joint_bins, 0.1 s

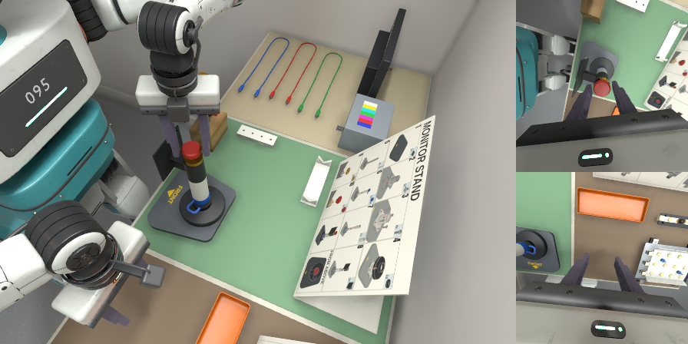R joints 118 49 -112 121 -75 81 -109, 380 -200 178, 0 0 -100, -8 -100 0, 62. L joints 102 28 -78 112 106 -102 -161, 362 80 255, 0 0 -100, 92 39 0, 48. Torso joints 361. Base. Camera 607 -271 770, -16 55 -82, 94 33 4

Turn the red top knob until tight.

128 128 128 128 128 128 128 123 129 128 127 128 129 129 149 97 128 128 128 128
